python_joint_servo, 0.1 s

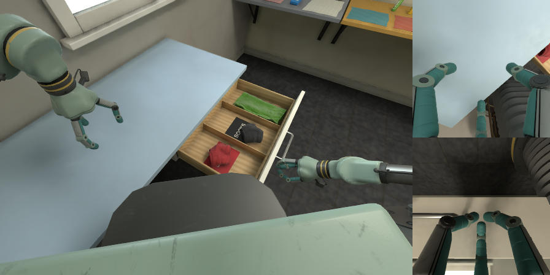R joints 31 85 -86 113 100 -6 -106, 323 -359 724, 42 49 -77, -40 86 32, 10, tips 0 -13 146, 11 7 145, -11 6 145. L joints 101 54 -95 118 -118 110 -35, 430 262 980, 0 0 -100, 47 -88 0, 101, tips 0 59 147, 51 -29 147, -50 -29 147. Torso joints 346. Base. Head -8 56. Camera 95 -11 1369, 55 -8 -83, -14 -99 0
right.servo_j([0.542, 1.486, -1.509, 1.980, 1.745, -0.103, -1.850])
right.gripper.move(0.010)
right.move_thumb(0.000, -0.013, 0.146)
right.move_index(0.011, 0.007, 0.145)
right.move_middle(-0.011, 0.006, 0.145)
left.servo_j([1.757, 0.950, -1.658, 2.051, -2.068, 1.923, -0.605])
left.gripper.move(0.101)
left.move_thumb(0.000, 0.059, 0.147)
left.move_index(0.051, -0.029, 0.147)
left.move_middle(-0.050, -0.029, 0.147)
torso.move(0.346)
base.move(0.000, 0.000, 0.000)
head.move(-0.141, 0.978)

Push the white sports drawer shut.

right.servo_j([0.568, 1.472, -1.521, 1.989, 1.516, -0.115, -1.607])
right.gripper.move(0.008)
right.move_thumb(0.000, -0.015, 0.147)
right.move_index(0.013, 0.008, 0.146)
right.move_middle(-0.013, 0.007, 0.146)
left.servo_j([1.757, 0.948, -1.658, 2.052, -2.068, 1.923, -0.604])
left.gripper.move(0.100)
left.move_index(0.050, -0.029, 0.147)
left.move_middle(-0.051, -0.030, 0.147)
head.move(-0.143, 0.978)
